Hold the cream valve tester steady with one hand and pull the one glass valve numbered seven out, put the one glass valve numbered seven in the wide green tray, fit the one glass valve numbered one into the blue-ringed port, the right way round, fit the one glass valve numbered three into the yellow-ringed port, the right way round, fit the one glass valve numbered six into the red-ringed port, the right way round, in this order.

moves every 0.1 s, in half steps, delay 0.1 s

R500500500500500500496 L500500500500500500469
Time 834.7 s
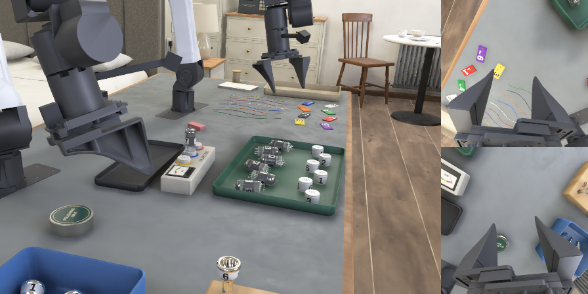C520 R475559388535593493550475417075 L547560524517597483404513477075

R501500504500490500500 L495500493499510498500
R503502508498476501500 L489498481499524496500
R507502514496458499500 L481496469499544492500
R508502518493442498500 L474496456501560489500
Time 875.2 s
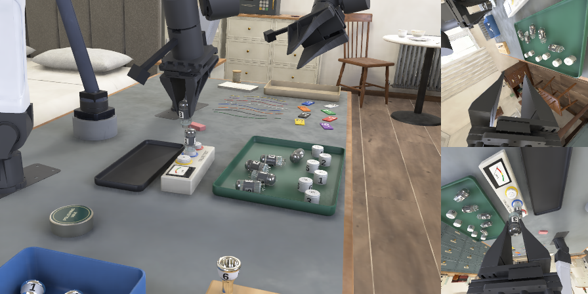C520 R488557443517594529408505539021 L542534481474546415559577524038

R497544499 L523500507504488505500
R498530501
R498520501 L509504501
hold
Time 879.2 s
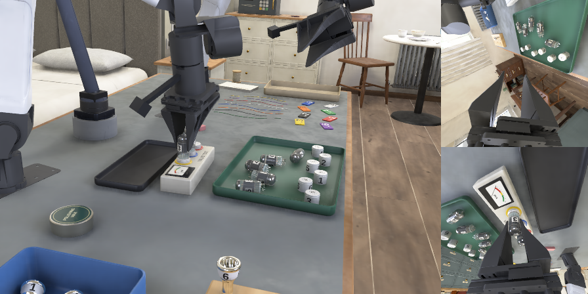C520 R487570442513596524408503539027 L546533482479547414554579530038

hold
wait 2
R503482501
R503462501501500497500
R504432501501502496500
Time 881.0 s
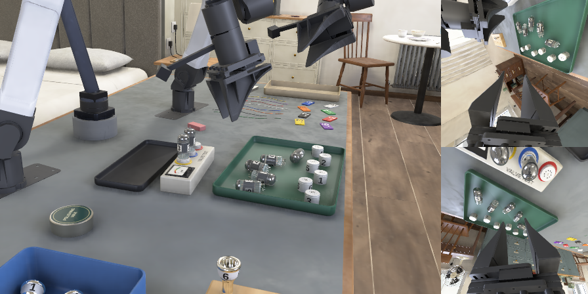C520 R510558452540592503462514592038 L546533482479547414554579530038

R548550522511552483500
R548550522511550482500
R550550521512550481500
R543544519512544481500
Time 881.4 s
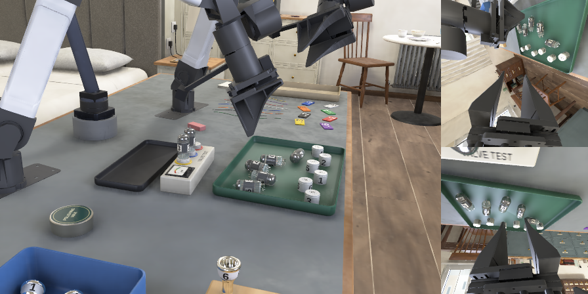C520 R519566456551586494498508600038 L546533482479547414554579530038

R536538517511536483500
R526532514509526489500
R516528509506518494500
R508522504503510497500
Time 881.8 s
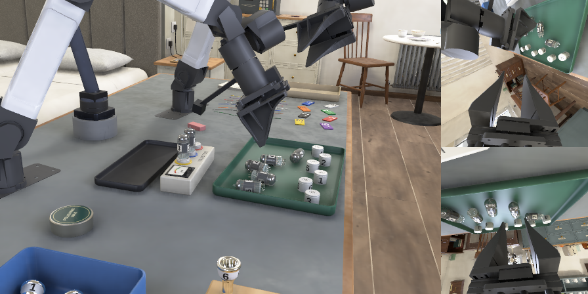C520 R526571459558581489520499598038 L546533482479547414554579530038

hold
R499514503
hold
hold
R504512499506498498500
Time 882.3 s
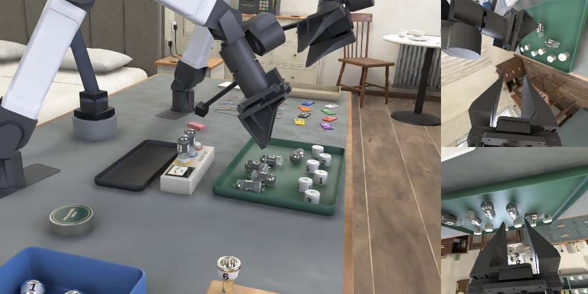C520 R527571459559580488523497597038 L546533482479547414554579530038

R508514497515496495500
R506522498519494493500
R506522494517494494500
R508524493509496497500
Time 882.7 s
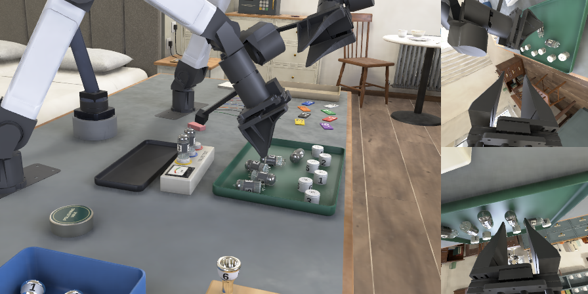C520 R528577459560580496520489597038 L546533482479547414554579530038

R507526495
R504524499502500499500
R499524496
R494522496
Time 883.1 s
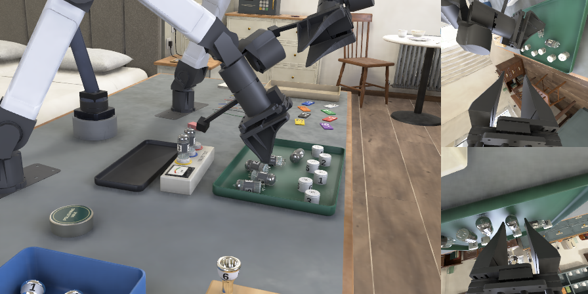C520 R529579458562578500519485597038 L546533482479547414554579530038

hold
R495520498
R497518497499500503462
hold
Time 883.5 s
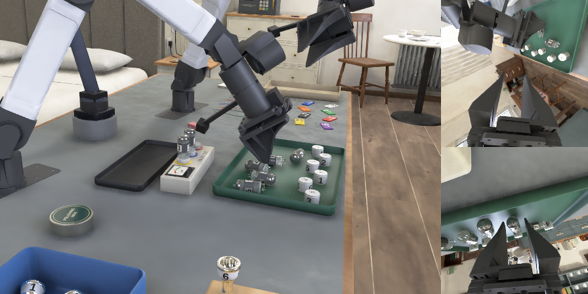C520 R528580458562579500519485597036 L546533482479547414554579530038

hold
hold
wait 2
R501488497500500500500 L494506487505496509500
R504458499504500499500 L479508471507492519500
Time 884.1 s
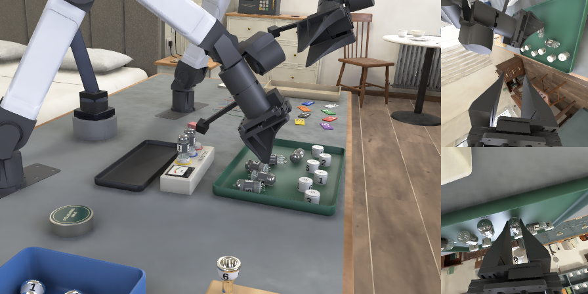C520 R528580458562579500519485597021 L546533482478547414553579530038

R497424492511500502500 L467518454510488530500
R491394486525500504500 L458526440515486537500
R484372478539500508500 L456528433516484541500
R478370474548500511500 L457530432517482543500
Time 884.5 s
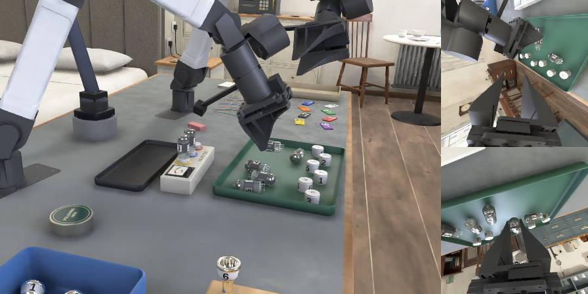C520 R526569456557582508520477595021 L540537472475548416533586540038

R476386472546500511500 L457538432517482543500
R473408476542500511500 L457542432517482543500
R477432483532500508500 L462542439518484540500
R483446487523500505500 L467538448516486535500
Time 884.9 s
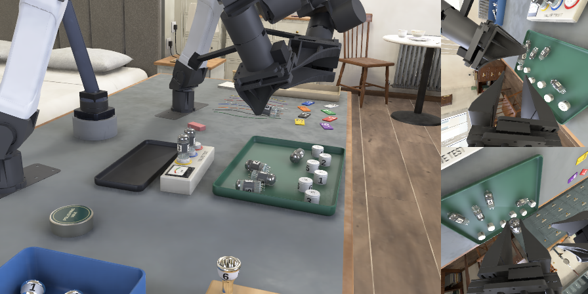C520 R521551451550581532522452585021 L532541459471548417503587550038

R493460492 L474530460514488527500
R497472497506500498500 L481524475508492518500
L491518486506496511500
R500480500
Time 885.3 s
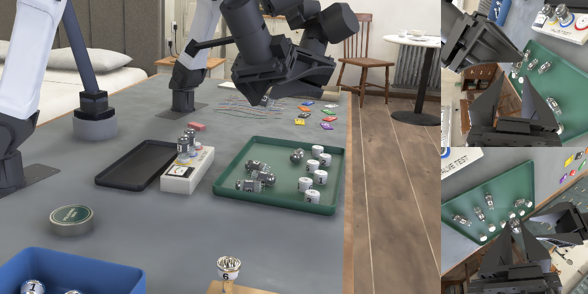C520 R520548450547580537524448582021 L527544453469549418487583554038

hold
L499512498
L499514496
L495522487502500499500
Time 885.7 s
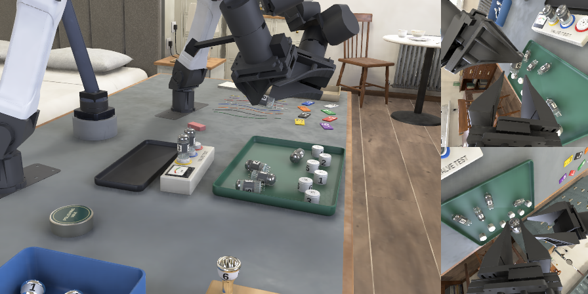C520 R520547450547580537524447582021 L527545452469549419486582555038

L492532475501502497500
L490536470
L490532472502500499500
L493524479
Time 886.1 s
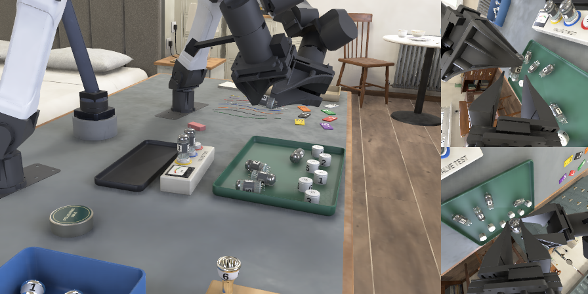C520 R520547450547580537524447582021 L526548448468549419488583554038

L495520487
hold
L497516497
hold
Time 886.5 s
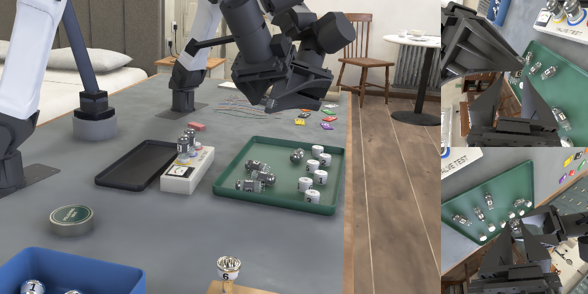C520 R520547450547580537524447582021 L525549446469548418489584554038

L499514498505500502462
hold
hold
hold
hold
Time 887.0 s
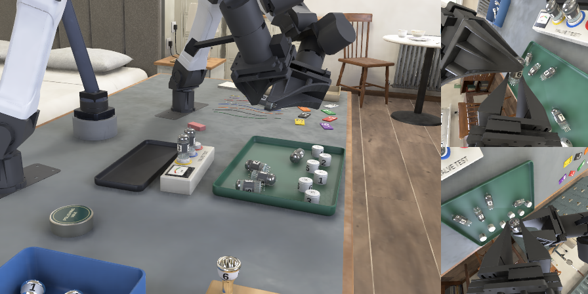C520 R520547450547580538524447582021 L525549446468549419488583554021

hold
R501484497503502497521
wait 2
R500486500501500496500
hold
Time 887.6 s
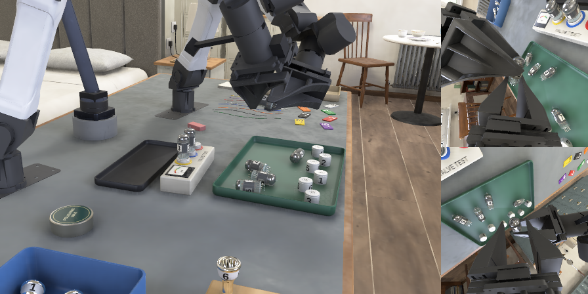C520 R520547450547580538524447581042 L525549446468549419488583554021

hold
hold
R494474496499504498500 L499500503501498504500
R488462496497506497500 L496490508501496508500
R487456505495514498500 L487484517503492522500
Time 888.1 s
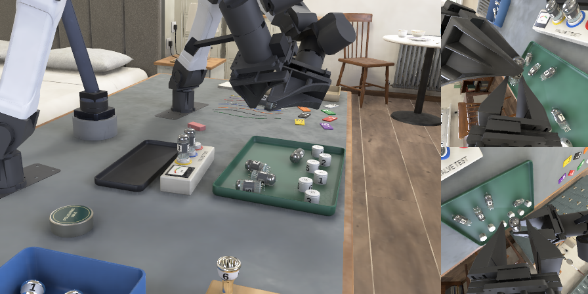C520 R519546450547580538524447581042 L525549446468548419488583554021

R488456519492520496500 L483478529506486536500
R488456532492524496500 L483470536507482544500
R487456536492528496500 L481464538508480548500
R486458534492530494500 L480464539509482552500
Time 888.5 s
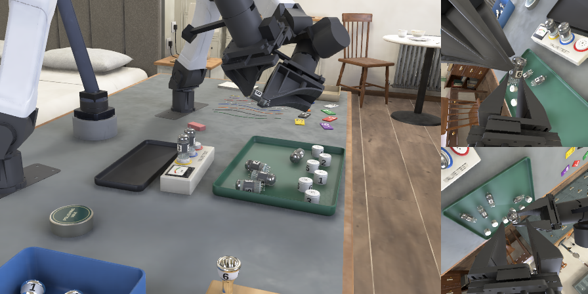C520 R517541453551581528534451580042 L522548450465546418466575557021

R485462535491530493500 L478468539510482554500
R485466537494530489500 L478472541512482553500
R487468536497530486500 L478474539512482553500
R488474532498526488500 L480474534509486545500
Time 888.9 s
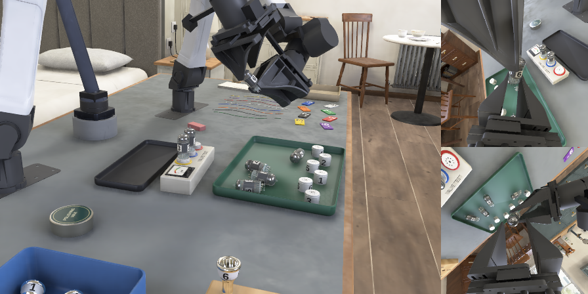C520 R515535460558581513548454575042 L518543457460540417436552556021

R490482525499522490500 L484478527508490535500
R493490515 L491484518503494522500
R496494506501506496500
hold
